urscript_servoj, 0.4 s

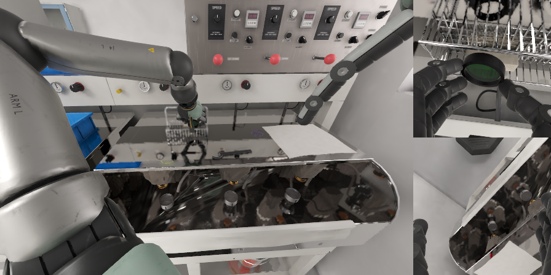R joints 163 8 -128 81 77 108 -144, 338 7 284, 0 0 -100, 0 100 0, 126, tips 0 -75 145, 23 74 147, 0 74 147, -23 74 147. L joints -1 132 12 122 -67 -3 90, 518 498 70, 52 44 -73, -69 72 -6, 36, tips 0 28 145, 23 -30 147, 0 -25 146, -23 -24 146. Torso joints 811. Camera 121 62 349, 63 56 -54, 67 -75 0
servoj([2.8514, 0.1350, -2.2348, 1.4167, 1.3378, 1.8898, -2.5125]) # right
rq_move(0) # right
set_thumb([0.000, -0.075, 0.145]) # right
set_index([0.023, 0.074, 0.147]) # right
set_middle([0.000, 0.074, 0.147]) # right
set_ring([-0.023, 0.074, 0.147]) # right
servoj([-0.0248, 2.3030, 0.2097, 2.1332, -1.1746, -0.0601, 1.5777]) # left
rq_move(182) # left
set_thumb([0.000, 0.028, 0.145]) # left
set_index([0.023, -0.030, 0.147]) # left
set_middle([0.000, -0.025, 0.146]) # left
set_ring([-0.023, -0.024, 0.146]) # left
set_torso([0.811])

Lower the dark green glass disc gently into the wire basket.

servoj([2.8512, 0.1360, -2.2340, 1.4168, 1.3359, 1.8906, -2.5135]) # right
servoj([-0.0726, 2.2717, 0.2117, 2.0585, -1.1703, 0.0353, 1.6125]) # left
rq_move(189) # left
set_thumb([0.000, 0.025, 0.144]) # left
set_index([0.023, -0.025, 0.146]) # left
set_middle([0.000, -0.024, 0.146]) # left
